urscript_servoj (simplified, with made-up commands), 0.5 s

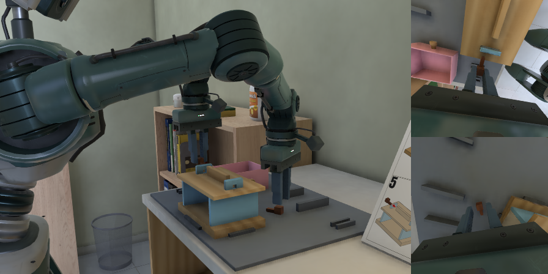R joints 105 16 -123 77 -67 66 103, 531 -92 50, 0 1 -100, -79 -62 0, 30. L joints 106 27 -102 111 -79 80 1, 388 61 122, 1 0 -100, -99 -15 -1, 15. Torso joints 427. Base. Camera 122 -857 347, 29 94 -18, 95 -30 -4
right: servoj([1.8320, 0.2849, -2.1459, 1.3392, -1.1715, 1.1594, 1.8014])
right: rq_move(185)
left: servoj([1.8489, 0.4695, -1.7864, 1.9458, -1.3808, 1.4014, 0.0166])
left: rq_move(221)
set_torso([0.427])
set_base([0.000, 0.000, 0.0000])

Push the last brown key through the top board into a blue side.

right: servoj([1.8314, 0.2855, -2.1485, 1.3432, -1.1759, 1.1535, 1.8073])
left: servoj([1.8455, 0.4630, -1.7828, 1.9633, -1.3795, 1.3977, 0.0327])
left: rq_move(255)
set_base([0.000, 0.000, 0.0001])
